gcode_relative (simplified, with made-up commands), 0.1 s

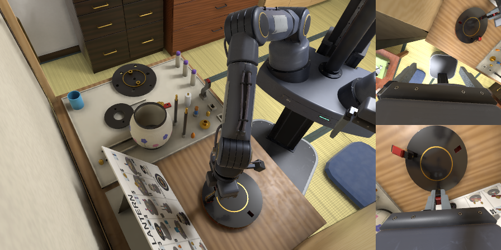R 621 -122 104, 0 0 -100, 69 72 0, 11. L 430 118 339, 0 0 -100, 0 -100 0, 110. Base. Camera 954 -69 861, -51 -28 -81, -55 83 7

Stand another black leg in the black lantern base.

T1 G91 G1 X0.0 Y0.2 Z-3.7 A0.0 B0.0 C0.0 S0.3
